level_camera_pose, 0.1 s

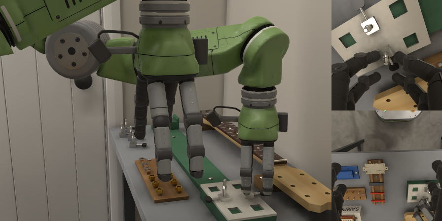R -2 167 477, 0 100 0, -24 0 97, 126, tips 18 -74 147, 18 74 147, -18 74 147, -18 -74 147. L 167 306 668, 4 100 1, 25 -2 97, 19, tips 19 17 146, 18 -17 147, -18 -17 147, -18 16 146. Base. Camera 1222, 0 24 97, 100 0 0
R500542369500600500476500597126t500500500i500500500m500500500r500500500 L542577417504600501525498597019t500500500i500500500m500500500r500500500 B500500500

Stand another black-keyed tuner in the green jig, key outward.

L541571418504600501525498597019
